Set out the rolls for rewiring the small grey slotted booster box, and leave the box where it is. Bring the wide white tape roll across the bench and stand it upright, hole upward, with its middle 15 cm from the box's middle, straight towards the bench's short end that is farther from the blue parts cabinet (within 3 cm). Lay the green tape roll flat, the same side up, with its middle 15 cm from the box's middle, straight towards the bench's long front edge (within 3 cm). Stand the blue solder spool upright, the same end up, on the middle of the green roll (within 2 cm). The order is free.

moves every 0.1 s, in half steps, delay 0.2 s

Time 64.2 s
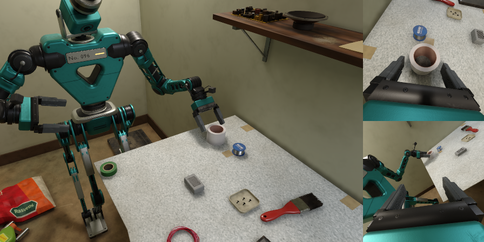C533 R408614431584533544530539413094e313639443 L539662479540566437416500446094e476654570

L513518482
L508512488
L503508495
L501502498
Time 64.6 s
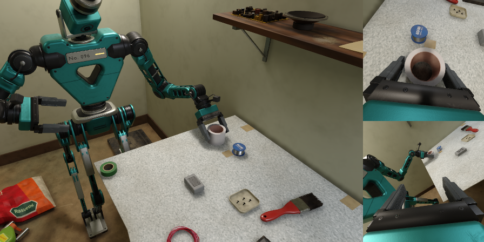C533 R408614431584533544530539413094e313639443 L543668474540566437416500446094e478656563

hold
L500500500500500500482
hold
hold
hold
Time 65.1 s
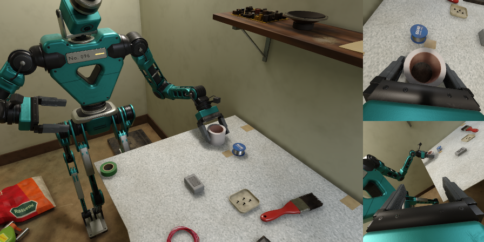C533 R408614431584533544530539413094e313639443 L543669473540566437416500446090e478656563

L500498500
L500488500
L496474498
L488460492500500500490
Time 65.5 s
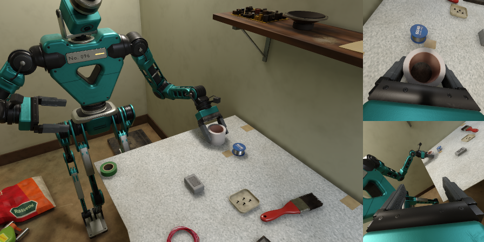C533 R408615431584533544530539413094e313639443 L543668473540566437416500446084e478656563

L483452485
L479460484
L481472484
L489488490
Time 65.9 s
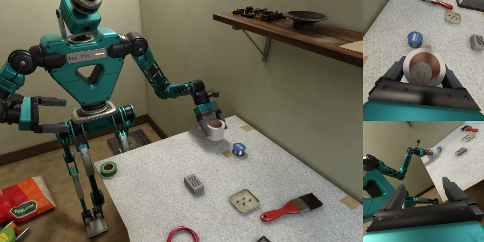C533 R408614431584533544530539413094e313639443 L541660471540566437416500446083e480655561

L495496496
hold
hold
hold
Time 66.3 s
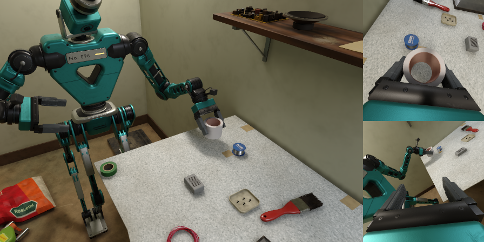C533 R408614431584533544530539413094e313639443 L538657469540566437416500446083e481655559

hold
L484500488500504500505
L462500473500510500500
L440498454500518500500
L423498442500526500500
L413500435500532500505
